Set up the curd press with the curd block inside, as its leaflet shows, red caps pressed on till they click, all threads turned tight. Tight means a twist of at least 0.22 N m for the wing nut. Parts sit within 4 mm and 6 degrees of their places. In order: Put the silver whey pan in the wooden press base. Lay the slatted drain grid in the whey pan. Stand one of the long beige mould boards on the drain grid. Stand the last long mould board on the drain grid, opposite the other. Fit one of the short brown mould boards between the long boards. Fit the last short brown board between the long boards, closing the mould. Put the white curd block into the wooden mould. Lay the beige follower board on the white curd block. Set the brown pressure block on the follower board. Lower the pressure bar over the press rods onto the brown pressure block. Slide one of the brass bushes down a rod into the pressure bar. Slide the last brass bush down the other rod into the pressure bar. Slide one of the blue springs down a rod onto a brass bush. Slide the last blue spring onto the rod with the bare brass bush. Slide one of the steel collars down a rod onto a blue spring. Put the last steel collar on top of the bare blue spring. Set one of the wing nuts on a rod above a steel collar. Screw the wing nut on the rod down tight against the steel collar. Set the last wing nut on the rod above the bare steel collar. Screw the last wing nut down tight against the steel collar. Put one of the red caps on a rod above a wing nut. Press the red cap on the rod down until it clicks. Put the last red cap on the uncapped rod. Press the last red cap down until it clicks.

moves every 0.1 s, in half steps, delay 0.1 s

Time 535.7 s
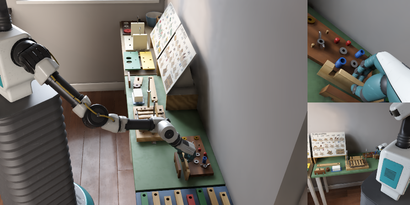C535 R545783544500600500599500510008t515536624i524558626m507558625r490541558l479540553e442713534

hold
hold
R495476510t502512496r500501499
R492458525
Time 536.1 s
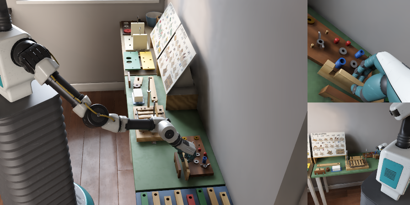C535 R545783544500600500599500510008t515535624i524558626m506558625r490541557l478541551e443713534

R490446557500498498500
R484450587500498496500
R482450610
R482450612500500496500
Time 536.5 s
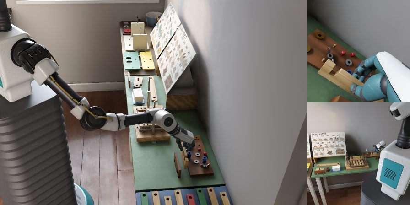C535 R543774556502600500599498511008t516536624i524558626m506558625r490542556l478541551e440715532

R482446614
R482446612502500496500
R480446610
R475446608500500496500
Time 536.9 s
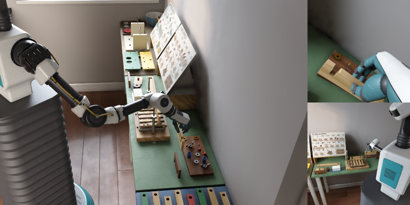C535 R540764578504600500599496511008t516536624i524558626m506558625r490542556l478541551e439719542

R474444610500500496500
R469444606500500496500
R465444607500500496500
R461446605500500496500
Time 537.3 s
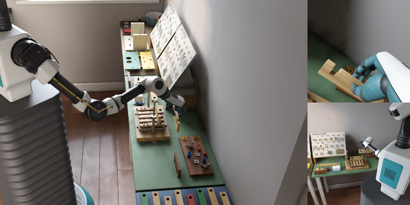C535 R534752602507600500599493511008t516536624i524558626m506558625r490542556l478541551e437722562

R451450602500500496500
R438456595500500496500
R419474580
R404496565500500496500t500512496m500495498r500501499
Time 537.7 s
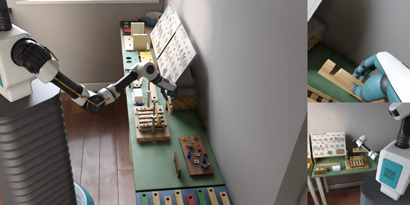C535 R525745620510600500599490511008t516536624i524558626m506558625r490542556l478541551e432723574

R396528539
R399552519502498496500
R408568502
R419572496500500496500
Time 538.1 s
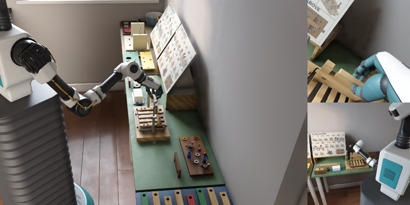C535 R505751627513599500599488511008t515536624i524558626m506558625r490543556l478541551e416731579

R439558494
R458540497
R480518499
hold
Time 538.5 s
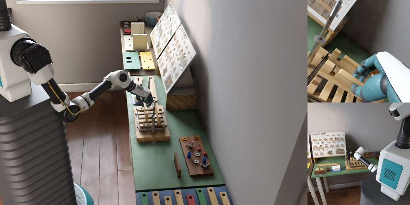C535 R494762626514599500598486511008t515536624i524558626m506558625r490543556l478541551e402737576

hold
hold
hold
hold
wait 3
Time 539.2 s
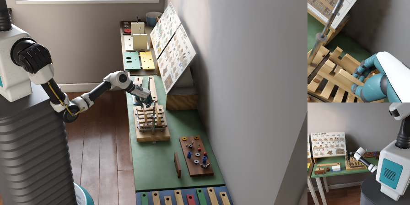C535 R494763626514599500598486511008t515536624i524558626m506558625r490543556l478541551e402737576

R498504500500498502500
R498510502500498504500
R498512502498498504500
R498508502498498504500
R498504500
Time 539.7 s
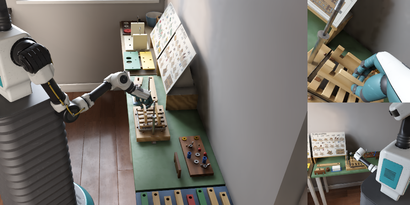C535 R494765626512599500599489512008t515536624i524558626m506558625r490543556l478541551e402737575

hold
hold
hold
R498498500
R498502500
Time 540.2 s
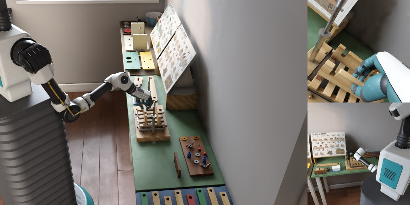C535 R494766626510599499599490513008t515536624i524558626m506558625r490543556l478541551e403737575

R498504500
R496506500
R496508500500502502500
R498496500500500500500
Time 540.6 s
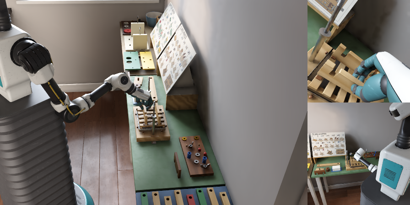C535 R494767626511599499599490512007t515536624i524558626m506558625r490543556l478541551e403737575

R498494500500500500500t502511497m499494497
hold
hold
hold
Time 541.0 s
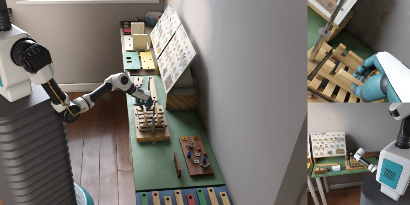C535 R494767626510599499599490512008t515535625i524558626m506558625r490543556l478541551e403737575

hold
R498496502500500504500
R498494502498500506500
R498494502498500506500
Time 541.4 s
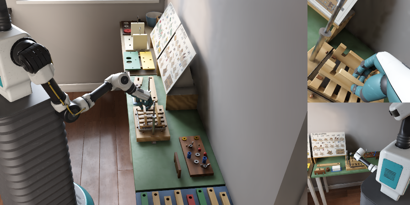C535 R494766626508600499599492512008t516535625i524558626m506558625r490543556l478541551e403737576

R498494500
R498494500500500502500
hold
hold
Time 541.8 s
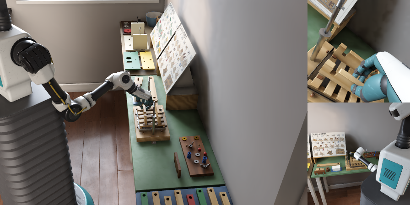C535 R494766626506600499599494512008t516535625i524558626m506558625r490543556l478541551e404737576

hold
R500496500500498502500
R500496500500496504500
R500496498500496504500
R498494498500498504500
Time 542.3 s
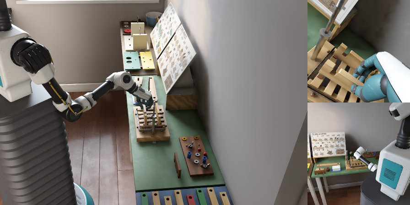C535 R494766626504600499599496514008t516535625i524558626m506558625r490543556l478541551e405736576

hold
hold
R498498500
hold
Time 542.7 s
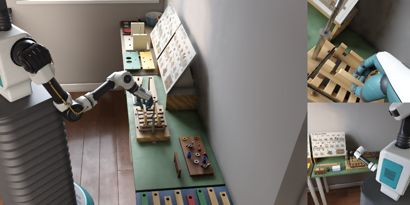C535 R494766626503600499599497515008t516535625i524558626m506558625r490543556l478541551e406736576

Rt500512496m500495498
hold
hold
R498500500502500500500
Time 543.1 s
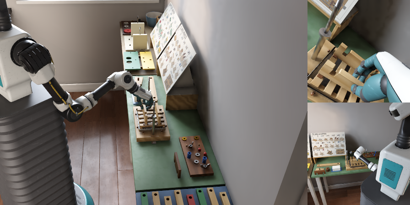C535 R494766626503600499599497515008t515536624i524558626m506558625r490543556l478541551e406736576

R498502500
R496506500
R496506500500498500500
R496508500
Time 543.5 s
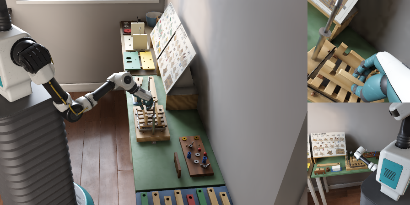C535 R494767626503600500599497515007t515536624i524558626m506558625r490543556l478541551e406736575

R498496500500500500500
hold
hold
hold
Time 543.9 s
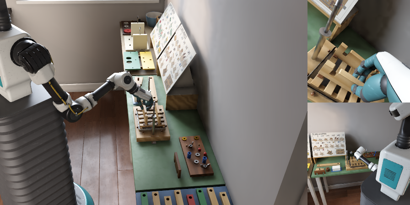C535 R494767626503600500599497515008t515536624i524558626m506558625r490543556l478541551e406736575

hold
hold
R496496500
R494494500500502498500
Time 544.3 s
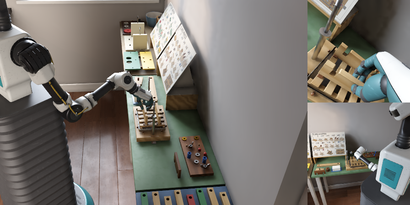C535 R494767626503600500599497515008t515536624i524558626m506558625r490543556l478541551e406736575

R494494500500504496500
hold
hold
R498496500
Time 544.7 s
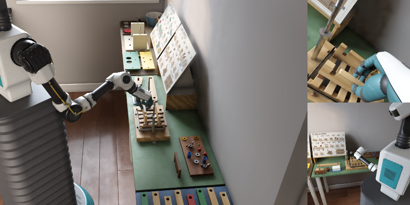C535 R494766626505600500599495513008t515536624i524558626m506558625r490543556l478541551e405737575

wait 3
R498500500500502498500
R498504500
R498506500t502511497i498494498
R500504500
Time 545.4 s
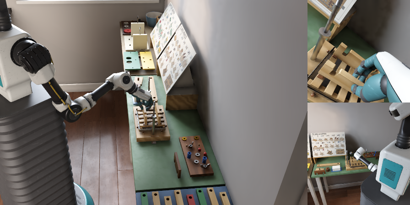C535 R494767626505600500599495512008t515536624i524558626m506558625r490543556l478541551e404737575

R500504500
hold
hold
hold
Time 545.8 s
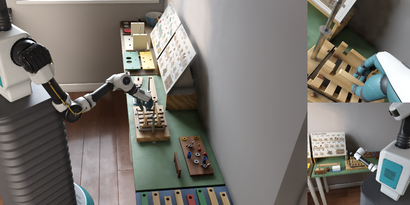C535 R494768626505600500599495512008t515535625i523558626m506558625r490543556l478541551e405737575

Rt501506498i500497499m500497499
Rt500499500i500499500m500499500
Rt500498500i500502500m500502500
Rt500496500i500504500m500504500
Rt500496500i500505500m500505500
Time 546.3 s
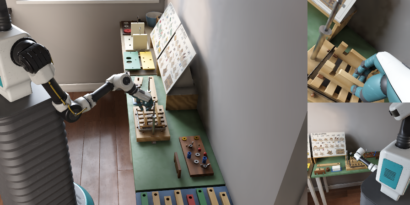C535 R494768626505600500599495512011t515533625i523559626m506559625r490543556l478541551e405737575

Rr500500501
Rm500501500r500499502l501498503
Rr500498506l500498505
Rr500499504
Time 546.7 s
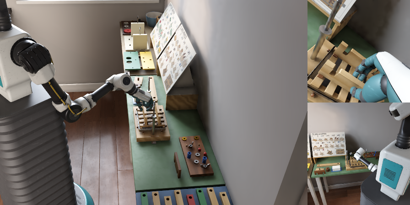C535 R494769626505600500599495512019t515530625i523564626m506563625r490542557l479540552e405737575

Rr500499506
Rr500499505l500501503
R498498500
Rt500501500l500500503
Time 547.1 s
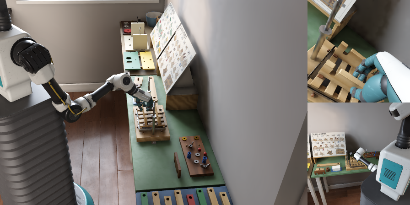C535 R494769626505600500599495512019t515530625i523564626m506563625r490540564l478540557e404737575

Rr500500501
Rl501500501
R498486500l501500501
R498466500
R510446495t500499500i500501500m500502501l500499501
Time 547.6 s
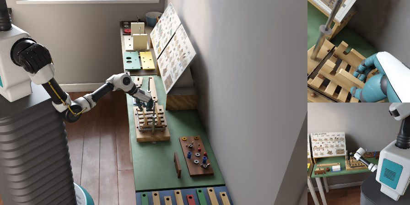C535 R494767626505600500599495512018t515531625i523564626m506563625r490540566l479540559e405737576

R529432482500500502500
R548428465m500501500
R565428449
R570438439
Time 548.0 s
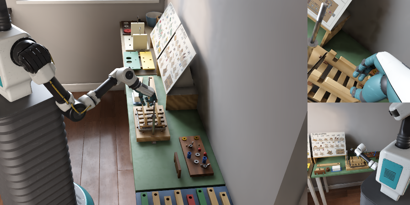C535 R500757623505600500599495512020t515530625i523564626m506564626r490540566l478539560e412735574

R573448429498502502500
R569462421
R566474415
R562488409500500500500
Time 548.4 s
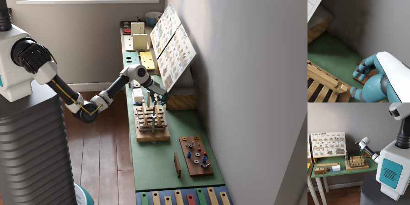C535 R514747609503600499599497511020t515530625i523565626m506564625r490540566l478539560e427729563

R558498406
R555506402502500502500
R547518402
R543526401
